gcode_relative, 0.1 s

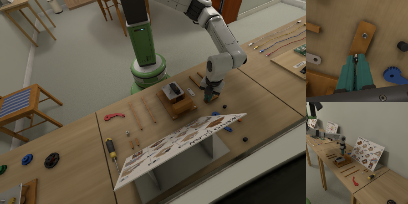R 741 314 35, 0 0 -100, 66 75 0, 8. Base. Camera 1143 67 648, -58 -6 -81, 11 98 -15

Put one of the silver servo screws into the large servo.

G91 G1 X0.2 Y-1.3 Z9.8 A0.0 B0.0 C0.5 S0.4
